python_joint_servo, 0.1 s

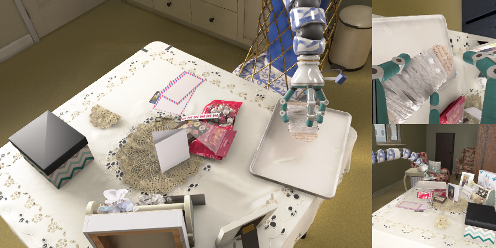R joints -43 33 -11 0 -11 -20 82, 676 664 118, 46 47 -75, 89 -32 33, 95, tips 0 -51 148, 51 30 147, -48 29 147. Torso joints 323. Camera 1304 1035 870, -35 -58 -74, -79 60 -9
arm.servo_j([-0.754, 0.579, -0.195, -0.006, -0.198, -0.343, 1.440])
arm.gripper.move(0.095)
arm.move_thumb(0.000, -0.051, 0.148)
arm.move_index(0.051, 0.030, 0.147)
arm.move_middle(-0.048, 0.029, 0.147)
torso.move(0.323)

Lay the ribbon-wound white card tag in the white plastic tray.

arm.servo_j([-0.747, 0.574, -0.200, -0.004, -0.206, -0.340, 1.446])
arm.gripper.move(0.080)
arm.move_thumb(0.000, -0.047, 0.148)
arm.move_index(0.052, 0.030, 0.147)
arm.move_middle(-0.044, 0.024, 0.147)
torso.move(0.295)
